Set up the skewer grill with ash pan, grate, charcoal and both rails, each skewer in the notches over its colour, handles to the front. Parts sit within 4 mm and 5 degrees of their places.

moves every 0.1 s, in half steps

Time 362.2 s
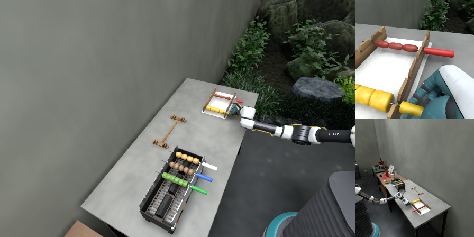C544 R575745516446579529546499589005t515532624i516559626m506544572r490540564l478539558e654713431

Ri503482493m500500497r500500497
Rm500500497r500500497l501501498
Rm500500497r500500497l501501498
Rt501514495i503484494m500500497r500500497l500500498
Rl501498500
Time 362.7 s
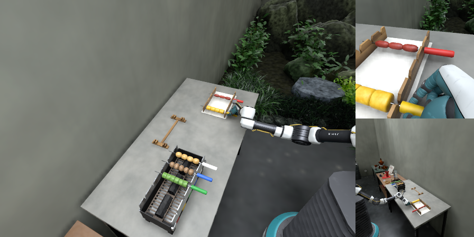C544 R575745516446579529546499589005t516532624i516559626m506544568r490540560l479540554e654713431

Rl501499501
Rt501514496l501499501
Rl501499501
hold
Rl501499501
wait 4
R503470497
R501442496
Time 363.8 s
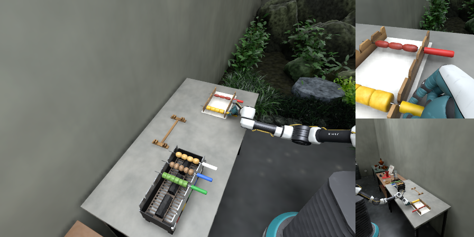C544 R575744515446579529546499589005t516532624i516559626m506544567r490540560l480537556e655713431

R498410490500504500500
R495396479500512500500
R482396454499522501500
R471410431499532501500
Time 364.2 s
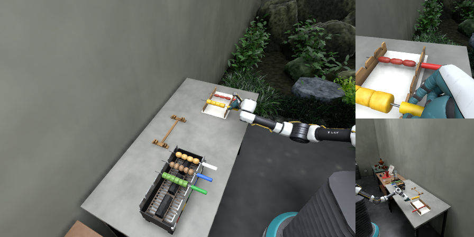C544 R573726512448579533553500585005t516532624i516559626m506544567r490540560l480537556e651710431

R465420417500538500500
R465424414500542500500
R465424414500542500500
R465426414500538500500
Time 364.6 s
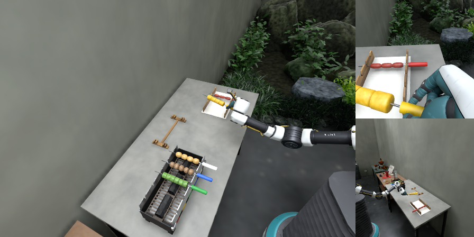C544 R566711496458579545573500568005t516531624i516559626m506544567r490540560l480537556e632704419

R469432424500530500500
R476444437500522500500
R487466464500512500500
R495484485
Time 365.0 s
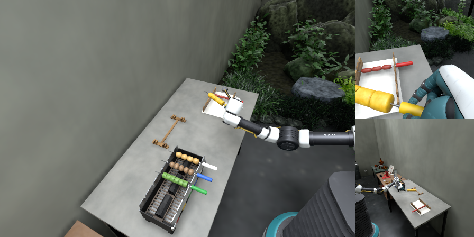C544 R561701484466579551584500555005t516531624i516559626m506544567r490540560l480537556e621694411

hold
hold
R503496497
B500501501
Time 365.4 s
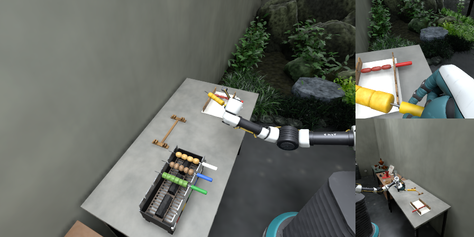C544 R561701484466579551584500555005t516531624i516559626m506544567r490540560l480537556e621694411

B502505508
B504514520
B507525535
B510535550
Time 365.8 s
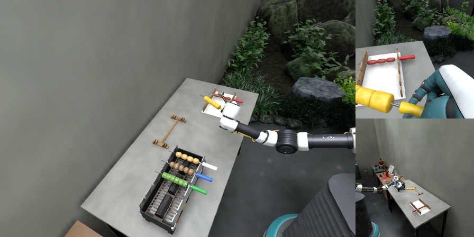C544 R552701473464580548580501559005t516531624i516559626m506544567r490540560l480537556e615694401

B512542561
B513548569
B513552574
B513553576
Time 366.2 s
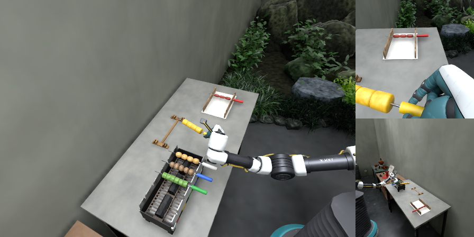C544 R520701422455579541567500574005t516531624i516559626m506544567r490540560l480537556e597694366

B513550573
B512547569
B511541560
B509534549
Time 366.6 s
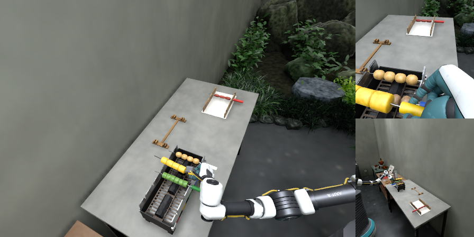C544 R500701366448579531551500586005t516531624i516558626m506544567r490540560l480537556e586694327

B507525536
B504514522
hold
hold
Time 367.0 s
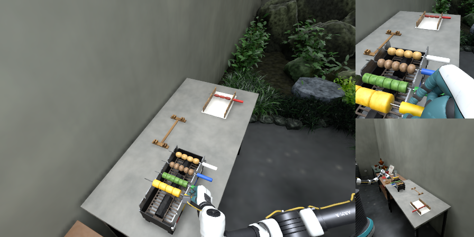C544 R495700344445579527545500589005t516531624i516558626m506544567r490540560l480537556e584694312

hold
hold
hold
hold
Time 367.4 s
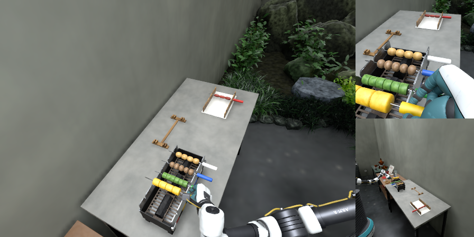C544 R495701346446579527545500589005t516531624i516558626m506544567r490540560l480537556e584694312

hold
hold
hold
hold
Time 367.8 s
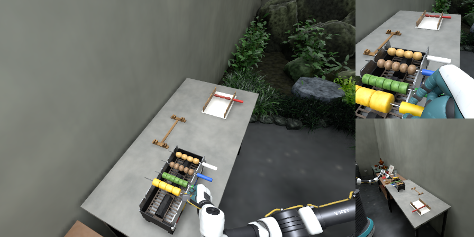C544 R495701346446579527545500589005t516531624i516558626m506544567r490540560l480537556e584694312

hold
R504504501
R506516504
R504524507
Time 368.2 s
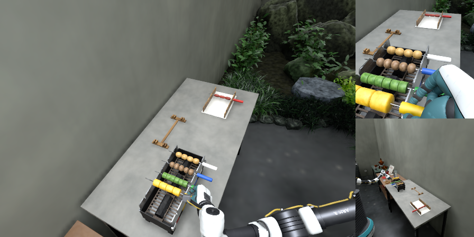C544 R495703346446579527545500589005t516531624i516558626m506544567r490540560l480537556e584695313

R504526507
R504528505
R506528504
R505526503
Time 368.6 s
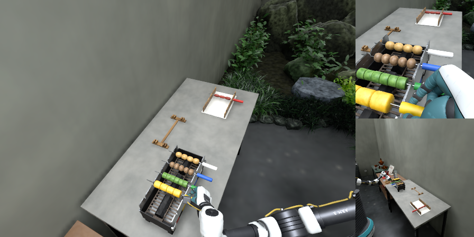C544 R495710348446579527545500589005t516531624i516558626m506544567r490540560l480537556e586698314

R504528501
R504528499
R504528499
R504524499
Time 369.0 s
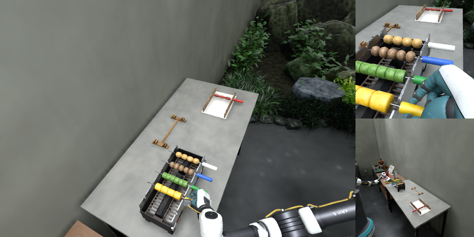C544 R496716348445579527545500589005t516531624i516558626m506544567r490540560l480537556e587701314

R504518499
R504510499
hold
hold
Rt501511497i502488496l500499501
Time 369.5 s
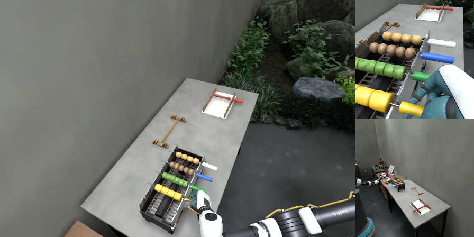C544 R496718348445579527545500589005t516531624i516558626m506544567r490540560l480537556e588702314

Rt500504499i500496499
Rt500499500i500501500l500501500
Rt500497500i500503500l500501499
R502496499t500495500i500505500
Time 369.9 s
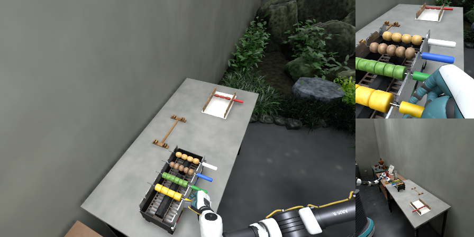C544 R496718348445579527545500589009t516529624i516561626m506544567r490540559l479538556e588702314

Rt500490500i499512499m500500502r500500502l500500501
Rt500495500i499509500r500500504l500501503
Ri499505500m500500502r500500504
Rm500500502r500501503l500501502
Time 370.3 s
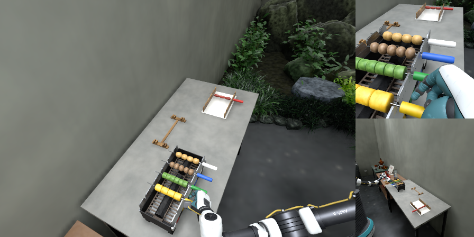C544 R495718348445579527545500589020t516523624i515571626m506544569r490540563l478538558e588702314

Rm500500502r500500502
Rm500500502r500500502
Rm500500502r500500502l501500501
R504494499m500500502r500500502
R504480499m500500502r500500502
